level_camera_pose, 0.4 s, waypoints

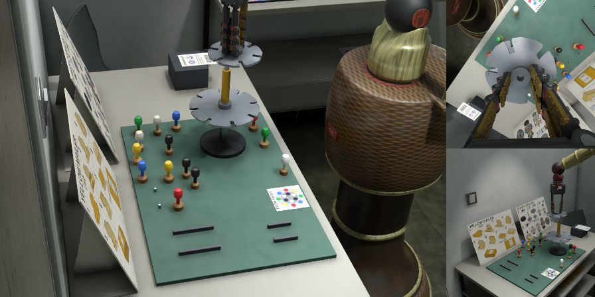R 65 790 1504, 1 100 -1, -53 0 -85, 36. Base. Camera 1146, 3 60 80, 100 -4 0
R516698626501600499447500415036 B500500500

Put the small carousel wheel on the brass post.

R511702637501600501447502415028 B501501500
